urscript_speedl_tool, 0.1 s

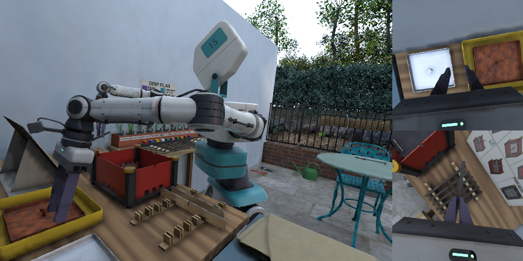R -508 214 1037, 1 99 -14, -99 0 -10, 10. L -320 287 437, -17 97 -18, -75 -1 66, 45. Base. Camera 387, 1 14 99, 100 -7 0

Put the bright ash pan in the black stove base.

speedl(in_tool([0.000, 0.000, 0.000, 0.00, 0.00, 0.00]), a=5) # right
rq_move(255) # right
speedl(in_tool([-0.002, -0.246, 0.018, -0.01, -0.24, 0.01]), a=5) # left
rq_move(165) # left
set_base([0.000, 0.000, 0.00])
